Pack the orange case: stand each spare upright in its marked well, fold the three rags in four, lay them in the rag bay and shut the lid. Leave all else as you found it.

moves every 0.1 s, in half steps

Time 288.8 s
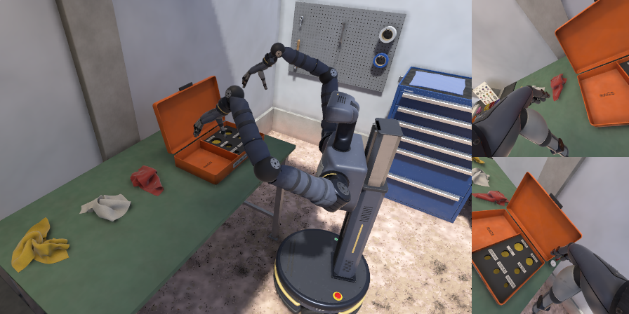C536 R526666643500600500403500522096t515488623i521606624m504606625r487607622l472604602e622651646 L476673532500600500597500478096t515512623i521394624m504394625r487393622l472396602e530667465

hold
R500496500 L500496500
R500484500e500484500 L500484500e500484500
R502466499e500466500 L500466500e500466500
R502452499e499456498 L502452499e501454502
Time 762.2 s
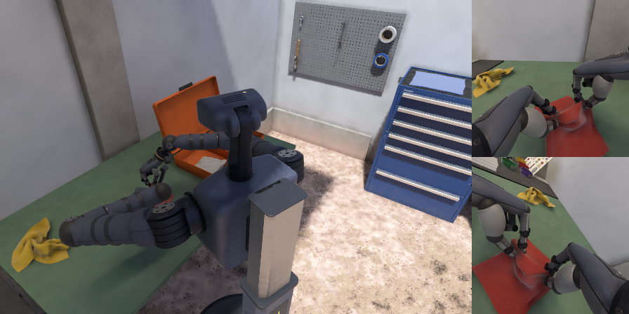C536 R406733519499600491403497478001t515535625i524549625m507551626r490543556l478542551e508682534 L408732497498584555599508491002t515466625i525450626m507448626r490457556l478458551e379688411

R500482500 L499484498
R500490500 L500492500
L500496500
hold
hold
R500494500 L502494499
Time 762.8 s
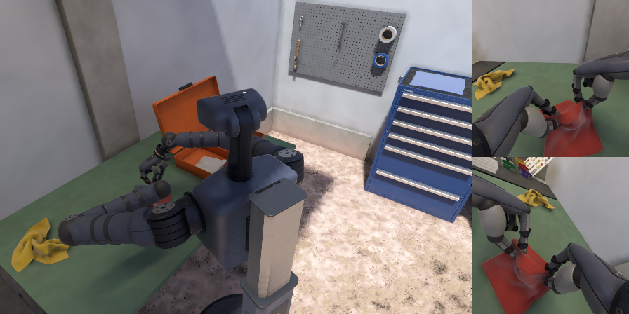C536 R406730519499600491403497478001t515535625i524549625m507551626r490543556l478542551e508681534 L407730497498584555599508491002t515466625i525450626m507448626r490457556l478458551e379687411

R500488500 L502486499e497488502
R500482500 L502480499
R501480502 L499480498
R501482502 L499484498
R500488500 L500488500
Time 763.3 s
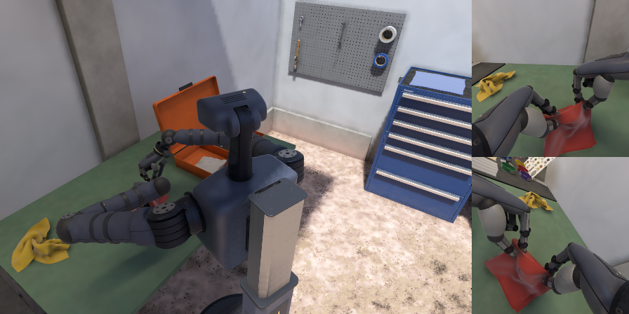C536 R406726519499600491403497478001t515535625i524549625m507551626r490543556l478542551e508679534 L407726497498584555599508491002t515466625i525450626m507448626r490457556l478458551e378685411

R500494500
hold
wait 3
Lt501486496
Lt500491497i498502499m499501498r500501502l500501501
Lt500501499i500491501m500491499r500501503l501502505
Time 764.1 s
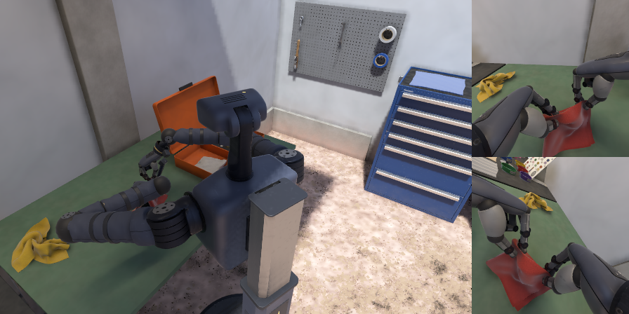C536 R406725519499600491403497478001t515535625i524549625m507551626r490543556l478542551e508679534 L407725497498584555599508491003t515465625i524449626m507447626r490458557l478459551e378685411

Lt500508499i499485499m500485499r500502508l500501506
Lt500511500i500482500m500485500r500501505l501502507
Ri498494498 Lt500508500i499489499m500491500l501501504
Lt500503500m500497500r500500502
Rt501514496 Ll500500501
R500498500 Lr500500502
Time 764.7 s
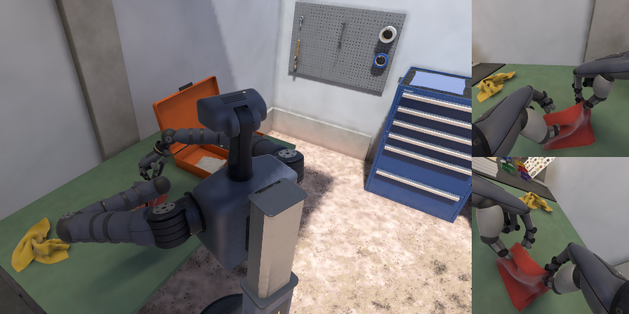C536 R406725519499600491403497478001t515534625i524549625m507551626r490543556l478542551e508679534 L408725497498584555599508491029t515475624i523431625m507431625r490459565l479461559e378685411

Ri498494498m499493497 Lr500500502
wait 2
Rt501515496
hold
L499498498500500497500t500509500i500491500m500491500
Rt501515495 L497500500501500494500t500511500i500489500m500489500
L494500499501500489500
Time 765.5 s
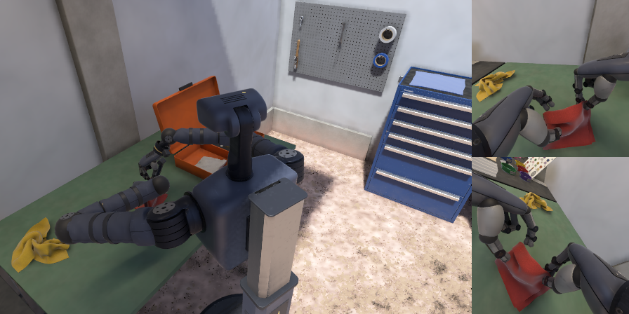C536 R406725519499600491403497478001t515534626i524549625m507551626r490543556l478542551e508679534 L407725497501583555599505491047t515484624i523422625m507422625r490459566l478461560e378684410

L494500499499498483500
L490502500500498477500
L487504500498500471500
L484504499500500467500
L484502499500500464500
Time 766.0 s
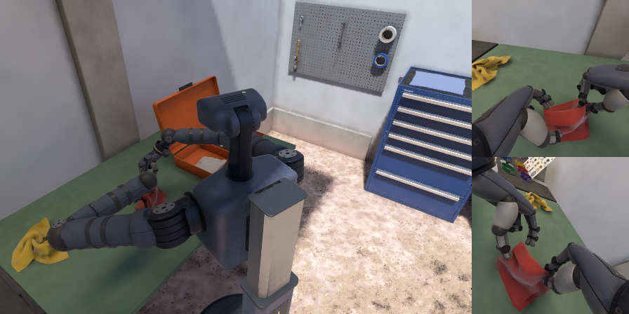C536 R406725519499600491403497478001t515534625i524549625m507551626r490543556l478542551e508679534 L405726497521581555598480492051t515486624i523420625m507420625r490459566l479461560e377683402

L486504498500500464500e494486459
L486506498499500466500
L490510500500498467500
L494514502501498469500
L496520501500498470500
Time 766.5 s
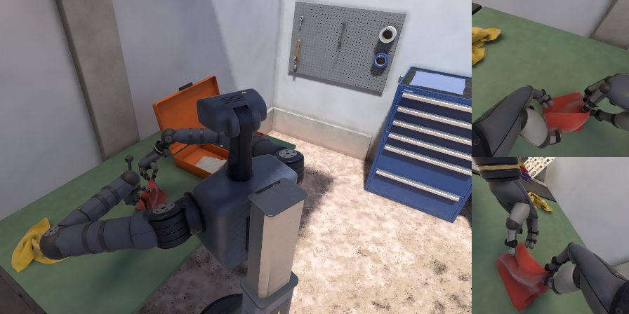C536 R406725519499600491403497478001t515534625i524549625m507551626r490543556l478542551e508679534 L403728498544571555587451493051t515486624i523420625m507420625r490459566l479461560e376682394

L498520501498496471500
L498520501498496471500
L498516501500498474500
L498514501500498477500
L500512500499498483500
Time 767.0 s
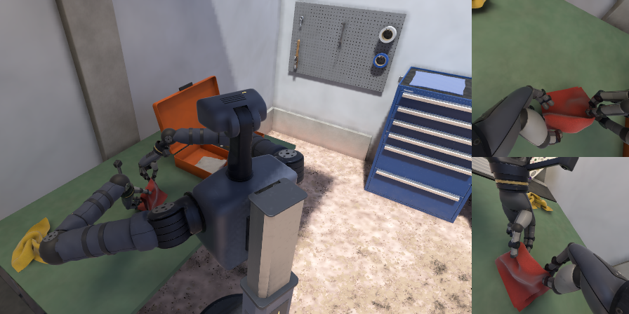C536 R406725519499600491403497478001t515534625i524549625m507551626r490543556l478542551e508679534 L403733498558559556573432496051t515486624i523420625m507420625r490459566l479461560e377683391

L500510500500500487500
L500506500498500491500
L500504500
L501500502500500497500
hold
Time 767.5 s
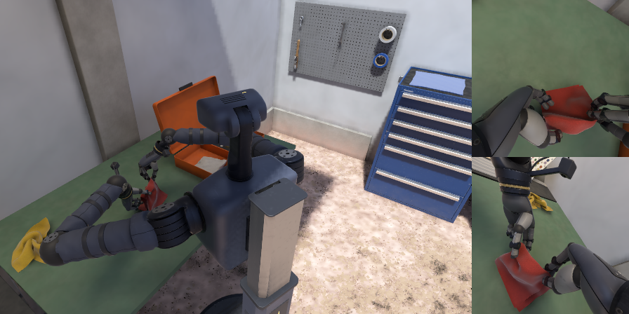C536 R406725519499600491403497478001t515534625i524549625m507551626r490543556l478542551e508679534 L403733498561556556569428497051t515486624i523420625m507420625r490459566l479461560e377684391

hold
hold
L500500500500498497500
L500500500501498494500
L497502500500496487500
L497502500501494482500
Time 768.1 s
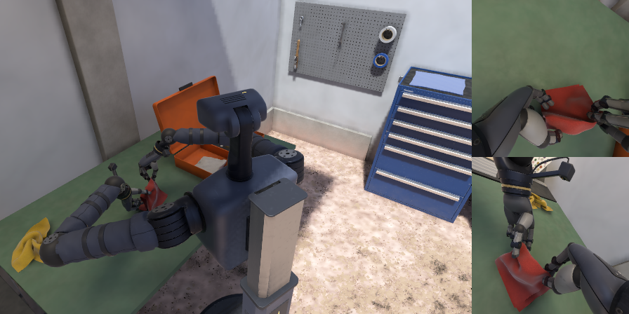C536 R406725519499600491403497478001t515534625i524549625m507551626r490543556l478542551e508679534 L403734498564551558564423498051t515486624i523420625m507420625r490459566l479461560e377685390

L496502501502492476500
L496504501504490472500
L497504500504490469500
L497502500502490470500
L497504500502492473500e501502492
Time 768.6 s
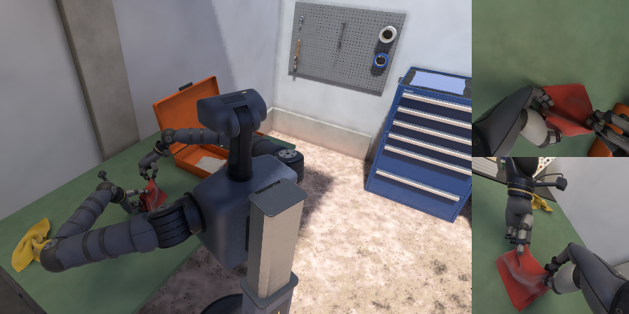C536 R406725519499600491403497478001t515534625i524549625m507551626r490543556l478542551e508679534 L403734499569532565542409501051t515486624i523420625m507420625r490459566l479461560e378687387

L498504501503492478500
L498502501502494483500
L500500500502496486500
L499500498501496489500
L500500500501498492500
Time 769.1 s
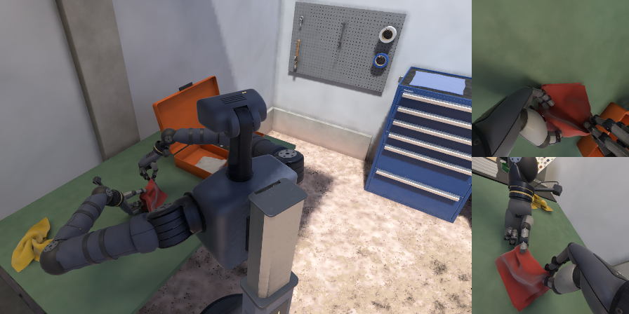C536 R406725519499600491403497478001t515534625i524549625m507551626r490543556l478542551e508679534 L402734499570521569528404501051t515486624i523420625m507420625r490459566l479461560e378688386

hold
L502500499500500500500
hold
hold
L501500502t500495500i500504500m500504500
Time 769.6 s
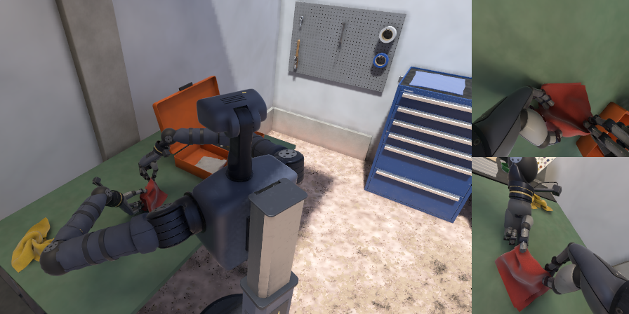C536 R406725519499600491403497478001t515534625i524549625m507551626r490543556l478542551e508679534 L402734499570520569528404501050t515486624i523421625m507420625r490459566l479461560e379688386

L501498502t500494500m500505500
Li500504500m500505500
L500496500t500496500i500504500m500505500
L502496499t500497500i500504500m500505500
L502496499t500497500i500504500m500505500
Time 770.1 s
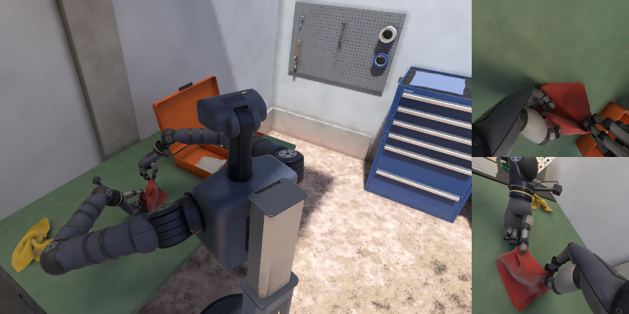C536 R406725519499600491403497478001t515534625i524549625m507551626r490543556l478542551e508679534 L403733499570520569528404500035t515479624i523428625m507429625r490459566l479461560e378688386

Lt500497500i500504500m500505500
L501496502t500496500i500504500m500505500
Lt500496500i500504500m500505500
L503496500t500496500i500504500m500505500
L502496499t500496500i500504500m500505500
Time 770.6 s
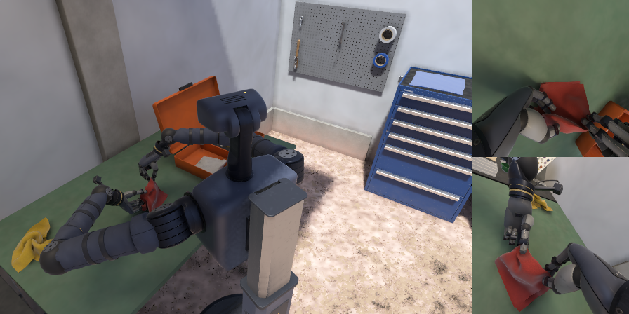C536 R406725519499600491403497478001t515534625i524549625m507551626r490543556l478542551e508679534 L403732499570521569528404500023t515473624i523434625m507437625r490459566l479461560e378688386

Lt500496500i500504500m500505500
L500496500t500496500i500504500m500505500
Lt500496500i500504500m500505500
L500496500t499496500i500504500m500505500
Lt499496500i500504500m500506500
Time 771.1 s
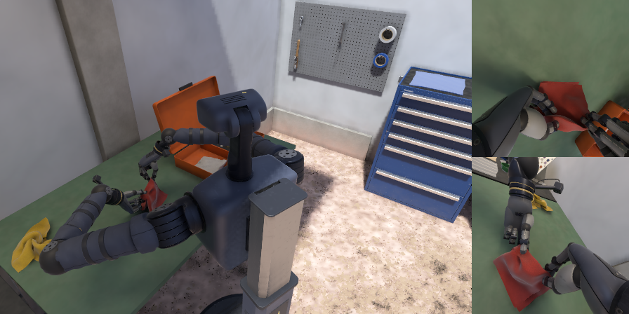C536 R406725519499600491403497478001t515534625i524549625m507551626r490543556l478542551e508679534 L403731499570521569528404501010t515467624i523440625m507445626r490459566l479461560e378687386

L503496500t500495500i500504500m500506500
L503496500t500495500i500504500m500506499
Lt500495500i500504500m500507499
Lt500494500i500504500
Lt500492499i500505500
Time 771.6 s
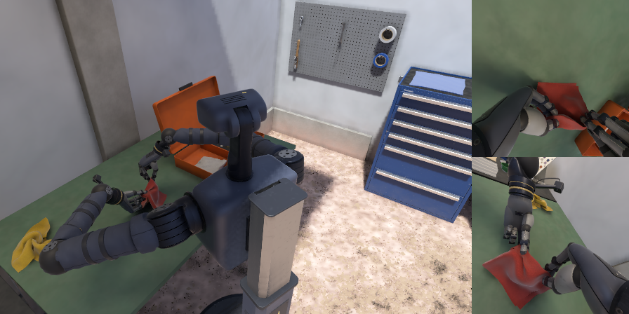C536 R406725519499600491403497478001t515534625i524549625m507551626r490543556l478542551e508679534 L403731499570521569528404501002t516465626i524446625m508449627r490459566l479461560e378687386

Lt499497499i500505500m499503498
Li500506499
Lt499492498i500503499m499505498
Lt500487497i499502499m499507497r500500499l500500499
Lt501483495i498504498m498509496r500500497l501500497
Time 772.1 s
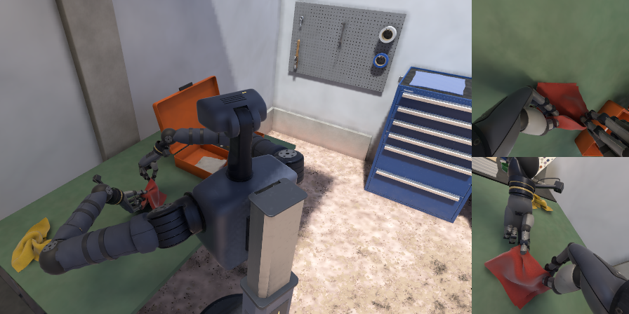C536 R406725519499600491403497478001t515534625i524549625m507551626r490543556l478542551e508679534 L403731499570521569528404501001t515465626i524448626m507449627r490459565l478461559e378687386

Lt501483495
Lr500500497l501499497
Lr500500497
Ll500500498
Lr500500497l500500498
Ll500500498
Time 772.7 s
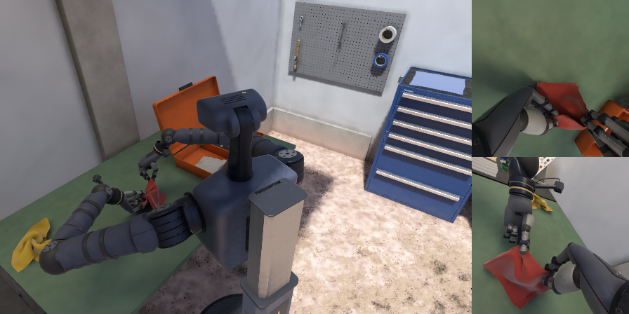C536 R406725519499600491403497478001t515534625i524549625m507551626r490543556l478542551e508679534 L403731499570521569528404501001t515464626i524448626m506449627r491460560l479460554e378687386

L500498500498500501500r500499497l500499498
L500496500499500506500l500499498
R500496500 L503494500500502510500r499499498
L503492500500502513500l500499499
R500494500 L503488500499502518500r499499499l500499499
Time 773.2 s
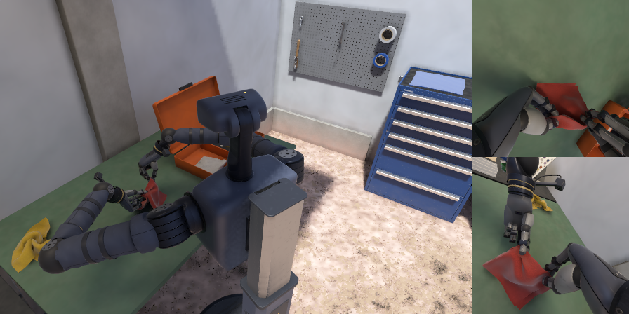C536 R406725520499600491403497478001t515534625i524549625m507551626r490543556l478542551e508679534 L403730499569525568534406501001t515464626i524448626m506449627r490458557l478459552e378686386

R500492500 L503486500500504523500
R502490499 L506484501500504526500r500499499
R502492499 L507484500499504528500r500499499
R500492500 L506482501500506530500
R500490500 L506484501499506528500
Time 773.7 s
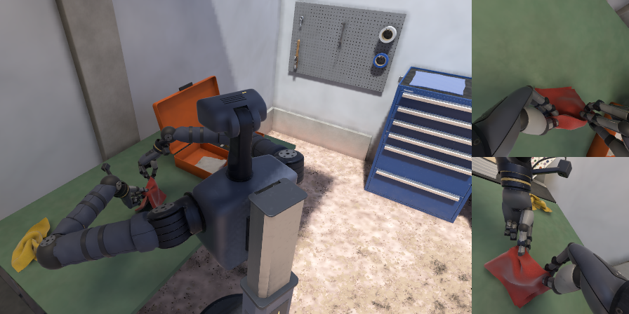C536 R406722519499600491403497478001t515534625i524549625m507551626r490543556l478542551e508678535 L404727499563542565556417499001t515464626i524448626m506449627r490457556l478458551e377683388

R500490500 L507484502498504530500
R500490500 L507482502499504531500
R500490500 L508482501500504530500
R502488499 L507482500499504528500
R502486499 L506480501499504528500
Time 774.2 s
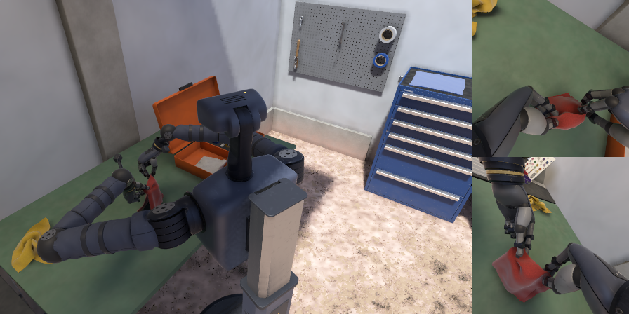C536 R406720519499600491403497478001t515534625i524549625m507551626r490543556l478542551e508677535 L405723499552558562576435497000t515464626i524448626m506449627r490457556l478458551e376681392

R500484500 L506478501499504531500m500510495
R500482500 L507476500499504531500e496484521
R500480500 L507476500498504530500
R500480500 L506476501499504528500
R500480500 L507478500499506528500
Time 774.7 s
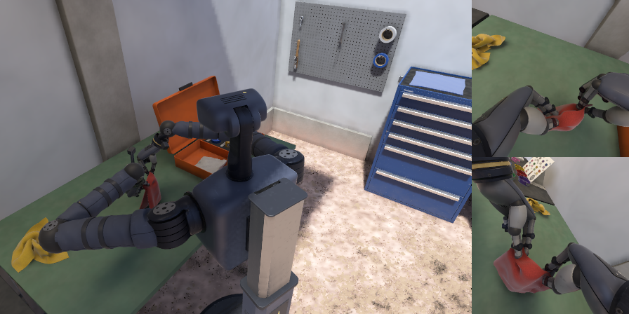C536 R406715519499600491403497478001t515534625i524549625m507551626r490543556l478542551e508674535 L406717499536571560591458494001t516464626i524448626m507449627r490457556l478458551e376678397

R500480500e500480503 L507476500498506530500
R500480500e498484501 L507476500498504530500
R501482502e498486501 L507478500499504528500
R502482499e498488501 L507480500500504526500
R500484500e500494500 L504482499498502524500
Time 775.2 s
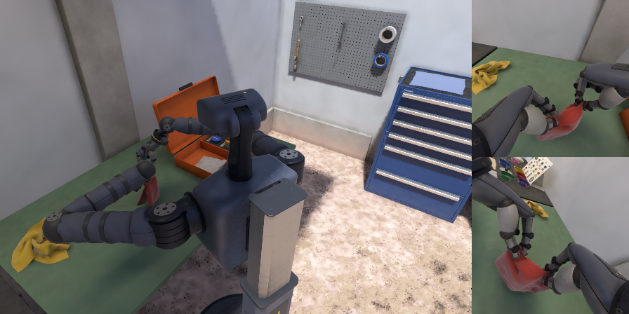C536 R406710519499600491403497478001t515534625i524549625m507551626r490543556l478542551e508670536 L407711499519579558598483491001t516464626i524448626m507449628r490457556l478458551e376676404

R500486500 L504484499499502521500
R500490500 L506488501499502518500
R502492499 L504490499500502513500
R500492500 L503492500500502510500
R500494500 L500494500500502507500
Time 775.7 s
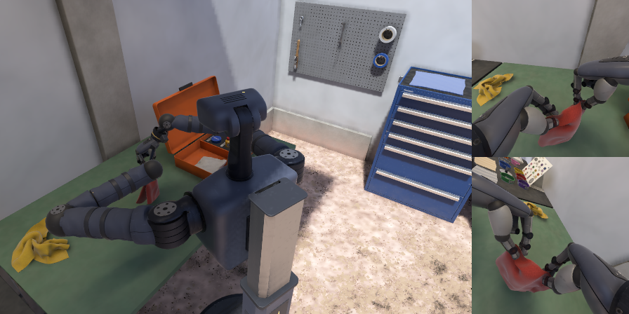C536 R406707519499600491403497478001t515534625i524549625m507551626r490543556l478542551e508669535 L407708499508582557599498489000t516464626i524448626m507449628r490457556l478458551e376674409

hold
L502500499498500501500
L502500499
hold
hold
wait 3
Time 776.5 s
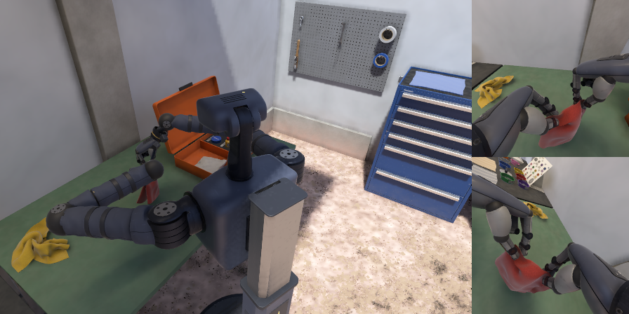C536 R406707519499600491403497478001t515534625i524549625m507551626r490543556l478542551e508669535 L408708499507582557599500488000t516464626i524448626m507449628r490457556l478458551e376674409

hold
hold
hold
hold
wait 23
R505492506500502500500 L504494505500502500500
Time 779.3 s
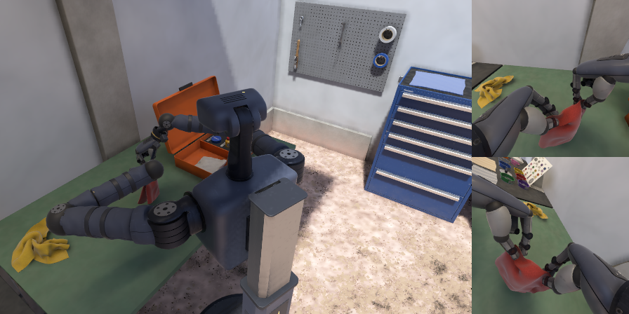C536 R406707519499600491403497478001t515534625i524549625m507551626r490543556l478542551e508669535 L408708499507582557599500488000t516464626i524448626m507449627r490457556l478458551e376674409

R511486511500504500500 L509486511500504500500
R519476521501506502500 L512476519503506500500
R525470529500508503500 L517468525503508500500
R531462537500512503500 L520462530502512499500
R534462542498514501500 L522462536500514500500e505478529
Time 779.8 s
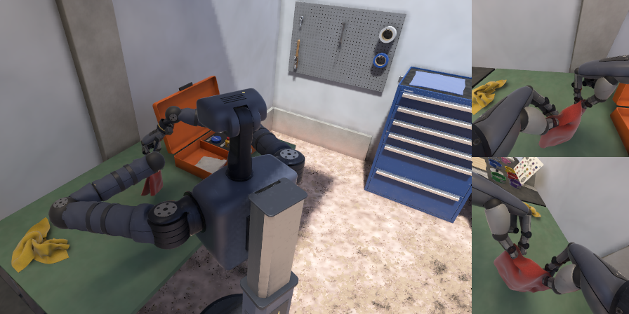C536 R412700527497600491401496486000t515534625i524549625m507551626r490543556l478542551e514667539 L412700505512581557598500480001t516464626i524448626m507449627r490457556l478458551e377671414

R537466545498514501500 L524466542501514502500e506478534
R539474548500514500500 L527474548503514500500e507484535
R540482552500514500500e542488515 L526482553502516499500
R539488554500516500500e543490513 L525488556500516500500
R539490554500516500500e539492511 L525490556500516500500
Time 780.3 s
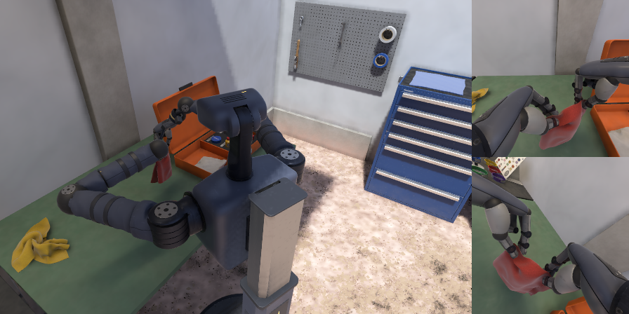C536 R422694540495599491400495500000t514534625i524549625m507551626r490543556l478542551e525663543 L419695519519581555594500467000t516464626i524448626m507449627r490457556l478458551e379667424

R540494555500516500500e540498510 L527494555500516500500
R540494555500516500500e542496508 L527494558500516500500
R539494554500516500500e540494507 L527494558500516500500
R539492554500514500500 L525492556502516499500
R540494555502514499500 L525494556503516500500
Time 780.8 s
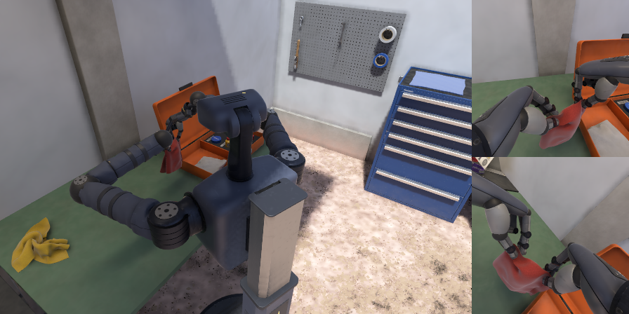C536 R432692555493599492401495514000t514534625i524549625m507551626r490543556l478542551e536662545 L426693534528581552588499453000t516464626i524448626m507449627r490457556l478458551e384667434

R540494555502516499500 L525494556501516502500
R539494554500516500500 L527496558500514500500
R540496555500514500500 L528496559500514500500
R540498555500514500500 L528498559500514500500
R538500556500512500500 L528498559502512499500e530494540
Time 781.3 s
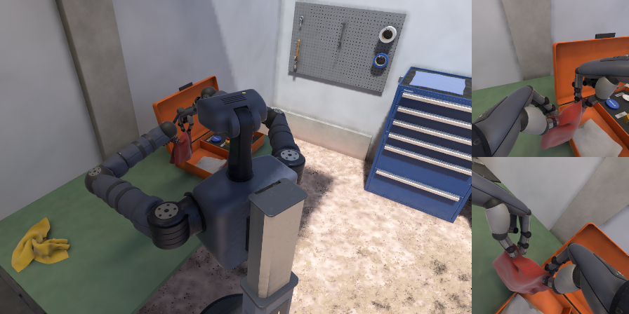C536 R443692570493599493404495527000t514534625i524549625m507551626r490543556l478542551e544663546 L434692550534581547581499442000t516464626i524448626m507449627r490457556l478458551e391667446

R538502556500510500500 L529500558502510499500
R537502555500510500500 L529502558501510502500
R537504555502512499500 L529506558501510502500
R538500556502510499500 L529504561500510500500
R537500555500510500500 L528502559500510500500
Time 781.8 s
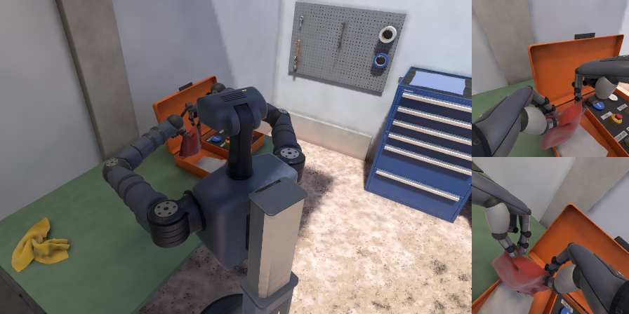C536 R453692585492600494407495536000t514534625i524549625m507551626r490543556l478542551e549662546 L442693566539581543575500434000t517464626i524448626m507449627r490457556l478458551e401666457

R535500552500510500500 L527500555502508499500
R533502546500510500500 L525500549502508499500
R528502539500508500500 L522502541501506502500
R522500531502506499500 L516502533501506502500e531492524
R514498522502504499500e500496500 L511502524e521488514
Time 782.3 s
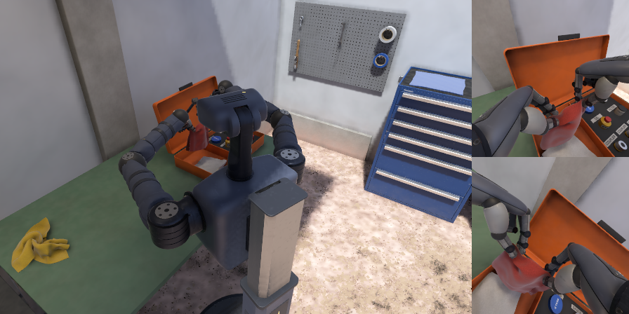C536 R460693596492600495410495543000t514534625i524549625m507551626r490543556l478542551e550664546 L448694577542581541570500429000t517464626i524448626m507449627r490457556l478458551e412666466

R508498514e503490500 L507500515500502500500e513490510
R503496508501502502500 L502496506e506488505
R503502500 L500500500
hold
L500500500
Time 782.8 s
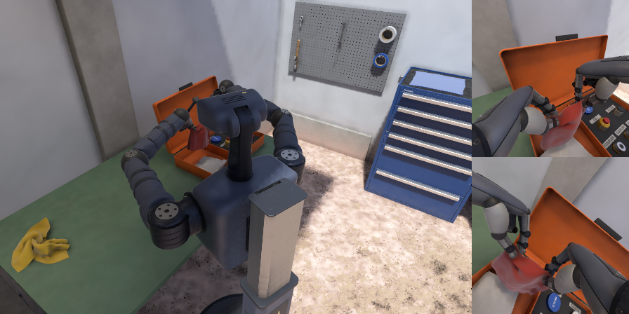C536 R461693597491600495410495544000t514534625i524549625m507551626r490543556l478542551e551663546 L449693579542581541570500428000t517464626i524448626m507449627r490457556l478458551e414664467

hold
hold
hold
hold
hold
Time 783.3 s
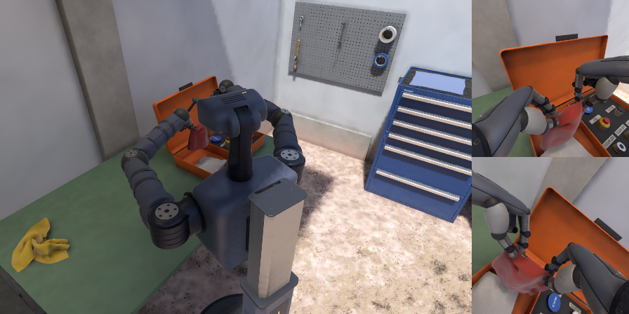C536 R461692597491600495410495544000t514534625i524549625m507551626r490543556l478542551e551663546 L449693579542581541570500428000t517464626i524448626m507449627r490457556l478458551e414664467

hold
hold
hold
hold
hold
hold
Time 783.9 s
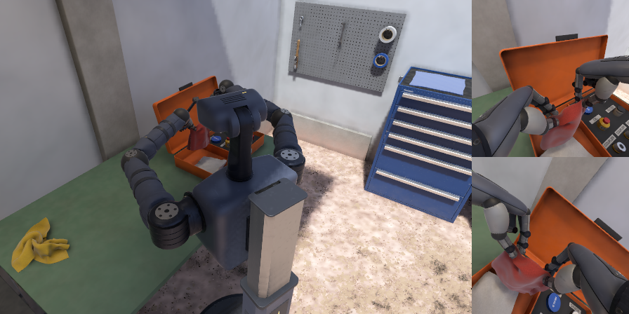C536 R461693597491600495410495544000t514534625i524549625m507551626r490543556l478542551e551663546 L449693579542581541570500428000t517464626i524448626m507449627r490457556l478458551e414664467

hold
hold
hold
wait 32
R497508502498500501500 L495508504
R490516507 L489516506498502501500e501498502
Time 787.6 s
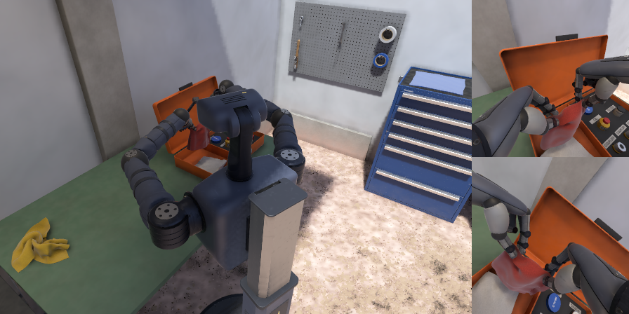C536 R461693597491599495410494544000t514534625i524549625m507551626r490543556l478542551e550663546 L448694579542581541570500428000t517464626i524448626m507449627r490457556l478458551e414664467

R483528511497498500500 L483528511497502502500e504494502
R477536513496498501500 L478534514496502505500e509500505
R475542517494500502500 L474542515e512510509
R475544517497500502500 L472544516495500504500e517522509
R477544515497500502500 L477544515495502504500e519524508
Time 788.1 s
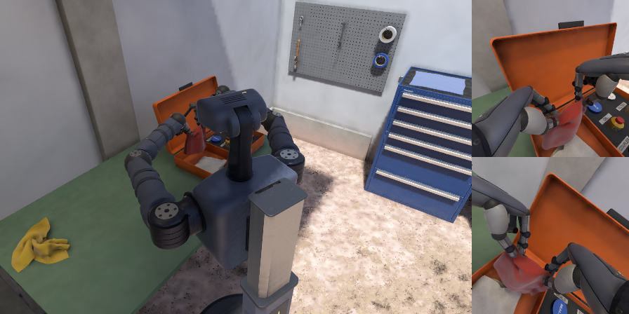C536 R455703601490599491410495543000t514534625i524549625m507551626r490543556l478542551e542667546 L443703583540583538569500427000t517464626i524448626m507449627r490457556l478458551e417666469

R481546512497500502500 L481546512495502506500e521518511
R489544509497498502500 L489544509496502505500
R495542504495498504500 L497542502496502505500
R503540500495500504500 L503540498496502505500
R509538495495500504500 L509538495496502508500
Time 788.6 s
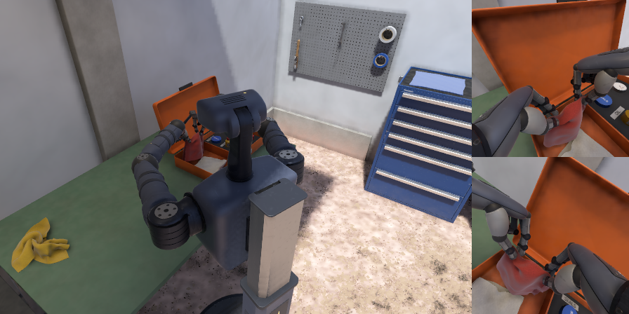C536 R452715603488598486410495543000t514534625i524549625m507551626r490543556l478542551e536673545 L440715584537587533567500426000t517464626i524448626m507449627r490457556l478458551e421671470

R517530489496500505500 L515532491499500508500
R522524486498500507500 L522524486500500510500
R526520485499500508500 L524520482500502510500
R528520484497500510500 L527518482500502510500
R528520484496502508500e549510498 L525518483500502510500
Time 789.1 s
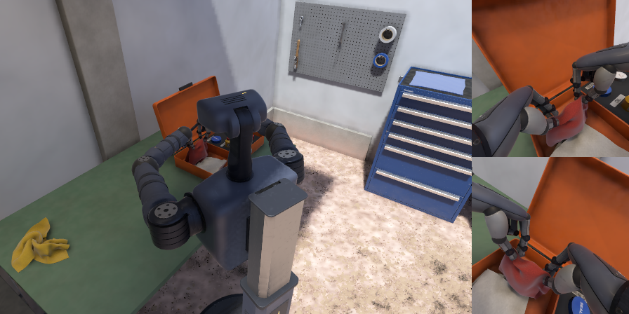C536 R458722599481597484410490543000t514535625i524549625m507551626r490543556l478542551e547679544 L445722581530590533566505425000t517464626i524448626m507449627r490457556l478458551e421673470

R528518484498502507500e548510496 L527518482499502508500
R527518482500500507500e545514493 L527520482500502507500e497514500
R527518482499500508500 L525520480500500507500e499524496
R525518483498500507500 L527518482503500508500e499524496
R525518483499500506500 L525518483503500508500e500526493
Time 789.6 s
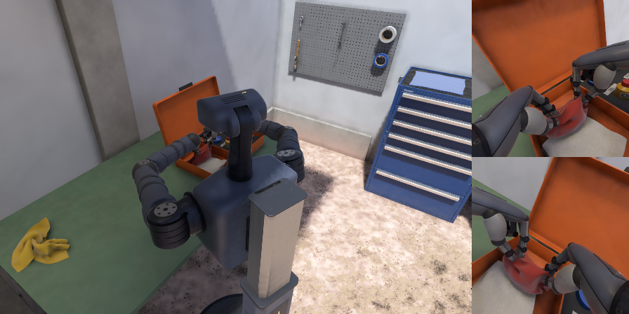C536 R465727595475595483412484544000t514535625i524549625m507551626r490543556l478542551e559683543 L452727576523591534565511425000t517464626i524448626m507449627r490457556l478458551e421677469

R525518483500500507500 L524520482502502506500e501530494
R526518485500502507500 L523520485502502506500
R523520485499502506500 L523520485502500506500
R522518486501502504500 L521520484504500505500
R522518486502502506500 L521518484505500504500
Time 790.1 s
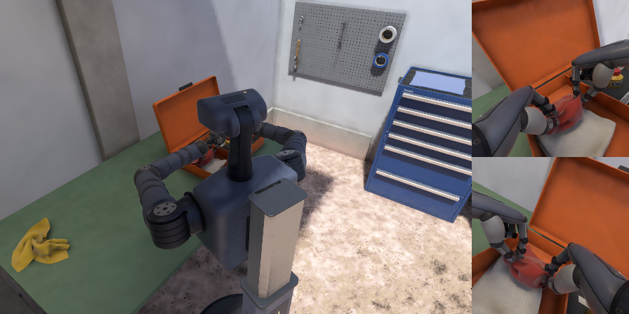C536 R471732591470594484413479545000t514535625i524549625m507551626r490543556l478542551e569686540 L458733572519591536563517425000t517464626i524448626m507449627r490457556l478458551e421683468

R520518487502502506500 L519518485505500504500e504526495
R517514489501500504500 L516516488502500503500e505530494
R512510493501500504500 L511512491502500503500e505526494
R506506495 L505506496
hold
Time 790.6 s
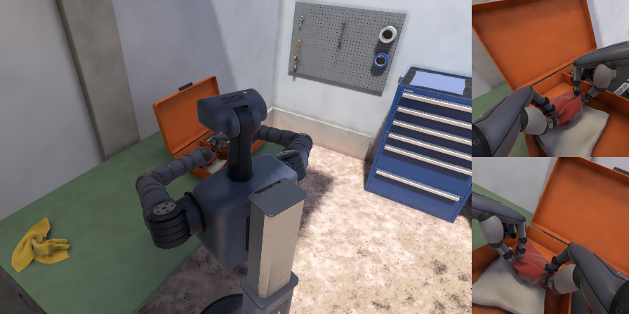C536 R474736588465593486415475545000t514535625i524549625m507551626r490543556l478542551e575688537 L462736570516591539563521425000t517464626i524448626m507449627r490457556l478458551e422689467

R500498500
hold
hold
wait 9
R495492504499500498500 L496492501499500498500
R489482506499500496500 L491482505
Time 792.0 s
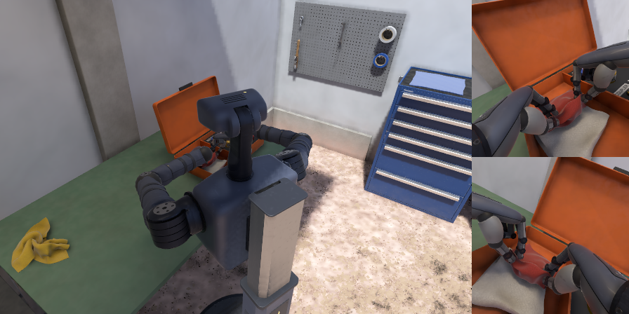C536 R474734589466593485414476546000t514535625i524549625m507551626r490543556l478542551e574687538 L462735570517591539563520425000t517464626i524448626m507449627r490457556l478458551e422689467

R485472509499498496500 L483472511496500498500
R481466512498498494500 L480466513495500496500
R480462513497498492500 L480462513494500495500
R481458512498498494500 L483460511494500495500
R488454507498498494500 L488456507494500495500
